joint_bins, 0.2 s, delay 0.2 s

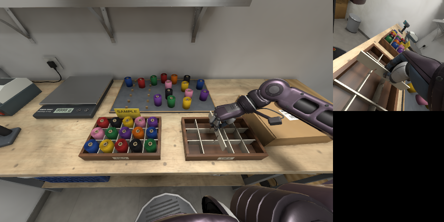R joints 106 99 -102 123 125 -70 -56, 314 -282 95, 2 10 -100, 25 96 10, 0, tips 12 34 103, 20 43 106, 5 44 104, -9 36 47, -19 35 43. Torso joints 640. Base. Camera 126 -25 461, 66 -18 -73, -27 -96 0

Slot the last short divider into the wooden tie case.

127 128 127 128 128 129 127 0 128 128 128 128 128 128 128 128 128 128 128 128 128 128 128 128 128 128 128
